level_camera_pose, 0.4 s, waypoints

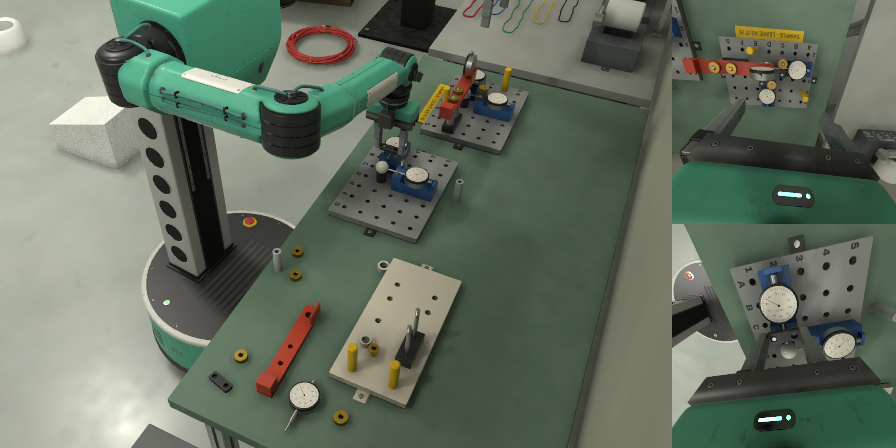R 124 936 1200, -1 100 0, 90 0 -44, 47. L 392 755 1498, 0 100 0, 53 0 85, 110. Base. Camera 1028, 0 71 71, 100 0 0
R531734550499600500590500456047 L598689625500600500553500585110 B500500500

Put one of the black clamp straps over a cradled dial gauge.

R531736550499600500590500456036
